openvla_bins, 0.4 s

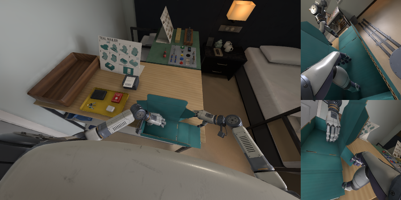R 305 151 715, -29 48 83, -71 -69 15, 72, tips 15 3 125, 21 91 125, 0 89 125, -13 91 122, -28 93 108. L 36 178 725, 2 47 88, -99 -9 7, 88, tips 14 5 124, 21 -98 126, 4 -97 125, -13 -99 122, -27 -98 106. Base. Head 11 57. Camera 1602, 0 -54 -84

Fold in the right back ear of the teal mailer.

103 160 106 125 143 150 195 128 128 128 128 128 128 130 129 127 128 128 128 128 128 128 128 128 128 128 129 128 239 128 128 128 127 128 127 128 127 128 128 128 128 128 128 128 128 128 128 128 128
